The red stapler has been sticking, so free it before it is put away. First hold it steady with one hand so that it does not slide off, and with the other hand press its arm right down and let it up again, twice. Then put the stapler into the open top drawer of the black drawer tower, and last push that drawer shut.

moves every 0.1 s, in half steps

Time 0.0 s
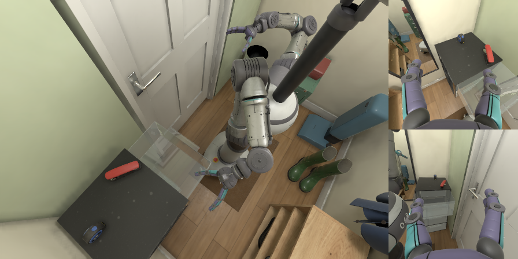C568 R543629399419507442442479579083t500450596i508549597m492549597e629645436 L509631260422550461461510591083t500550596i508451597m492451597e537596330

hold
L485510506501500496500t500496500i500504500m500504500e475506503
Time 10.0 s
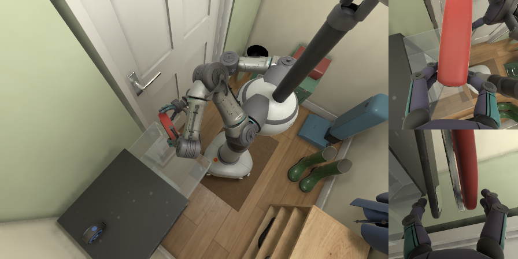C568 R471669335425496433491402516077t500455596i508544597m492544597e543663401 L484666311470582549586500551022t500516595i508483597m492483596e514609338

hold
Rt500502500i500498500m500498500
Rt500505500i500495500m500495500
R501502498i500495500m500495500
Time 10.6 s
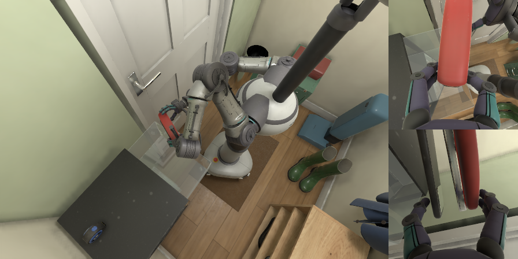C568 R471670334425496433491402516069t500460596i508540597m492540597e543663401 L484666311470582549586500551022t500516595i508483597m492483596e514609338

R500502500t500502500i500495500m500495500
R501502498i500495500m500495500
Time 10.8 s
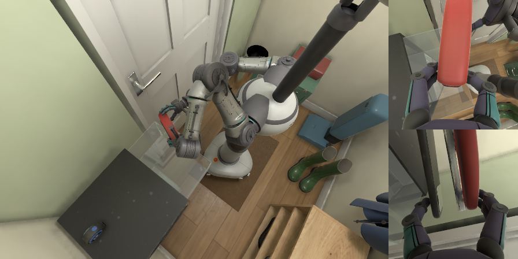C568 R471670334425496433491402516064t500461597i508537597m492536597e543664401 L484666311470582549586500551022t500516595i508483597m492483596e514609338

R501502498t500503499i500495500m500495500
R503504500i500499500m500495500
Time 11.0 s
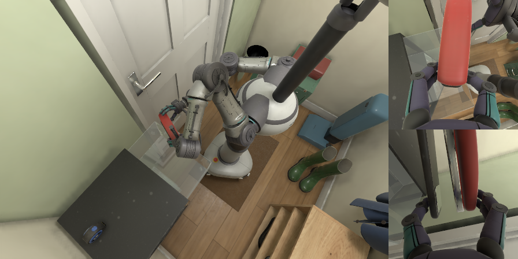C568 R471670334425496433491402516061t500462596i508535597m492534597e543664401 L484666311470582549586500551022t500516595i508483597m492483596e514609338

Rt500503499m500495500
R500502500t500503500m500495500
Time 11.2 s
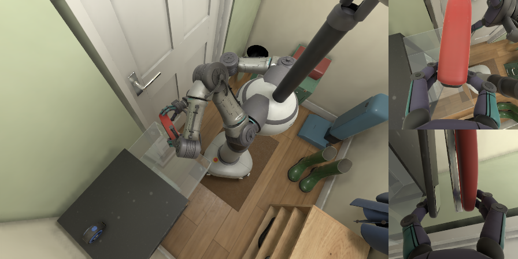C568 R471671334425496433491402516058t500464596i508534597m492532597e543664401 L484666311470582549586500551022t500516595i508483597m492483596e514609338

R500502500t500504500m500499500
R501502498t500507501i500494500m500494500
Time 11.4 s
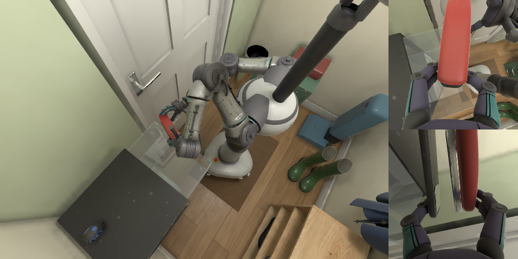C568 R471671334426496433491402516057t500465596i508535597m492532597e543664400 L484666311470582549586500551022t500516595i508483597m492483596e514609338

R501502498t500523498i500481499m500481498
R500502500t500536489i500469494m500469492
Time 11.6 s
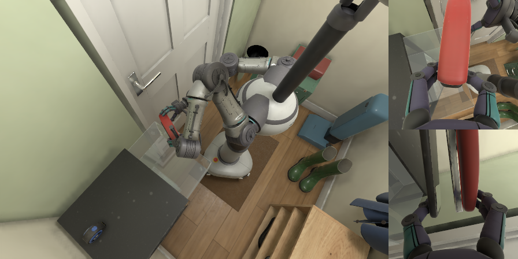C568 R471671334425496433491402516055t500466596i508534596m492532597e543665400 L484666311470582549586500551022t500516595i508483597m492483596e514609338

Rt500538485i500467492m500467490
R503500500499500502500t500534483i500466487m500468487
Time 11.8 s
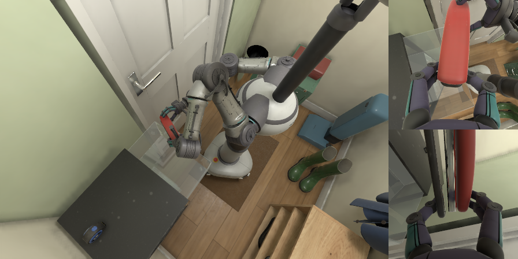C568 R471672334425496433491402516035t500477596i508525596m492522596e543665400 L484666311470582549586500551022t500516595i508483597m492483596e514609338

Rt500535479i500467486m500468486
R501500498
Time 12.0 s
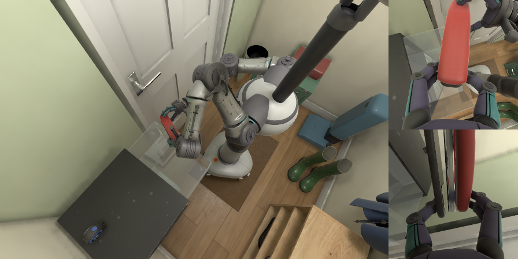C568 R471672334425495434492402516035t500477595i508525596m492521596e543666400 L484666311470582549586500551022t500516595i508483597m492483596e514609338

hold
Rt500534480i500467486
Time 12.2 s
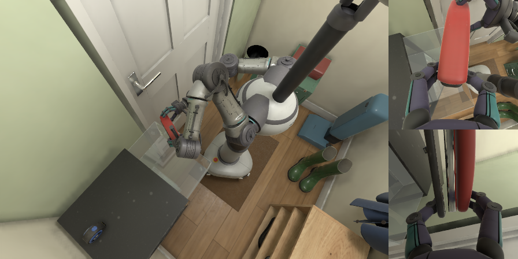C568 R471672334425495434492402516034t500478595i508525596m492521596e543666400 L484666311470582549586500551022t500516595i508483597m492483596e514609338

Rt500528487i500474491m500475491
R501496498t500510498i500490499m500491499
R500494500t500499500i500500501m500500501
